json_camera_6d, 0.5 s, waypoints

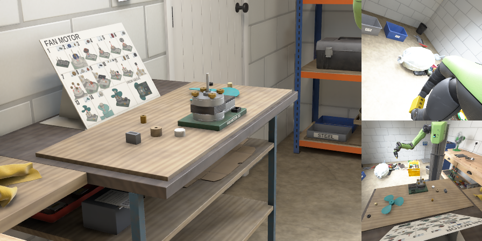R 769 -138 1504, 15 95 26, 97 -19 14, 9, tips 15 29 124, 15 63 125, 6 45 63, -10 43 55. Base. Camera 491, -4 -96 -29
{"arm": {"position": [0.769, -0.138, 1.504], "rotation": [-0.185, -0.234, 0.954, 0.971, -0.191, 0.142], "gripper": 0.009, "thumb": [0.015, 0.029, 0.124], "index": [0.015, 0.063, 0.125], "middle": [0.006, 0.045, 0.063], "ring": [-0.010, 0.043, 0.055]}, "base": [0.000, 0.000, 0.000]}

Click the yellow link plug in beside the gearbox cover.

{"arm": {"position": [0.768, -0.138, 1.504], "rotation": [-0.179, -0.233, 0.956, 0.972, -0.195, 0.135], "gripper": 0.000, "thumb": [0.017, 0.047, 0.118], "index": [0.018, 0.046, 0.119], "middle": [0.006, 0.044, 0.063], "ring": [-0.010, 0.043, 0.055]}, "base": [0.000, 0.000, 0.313]}
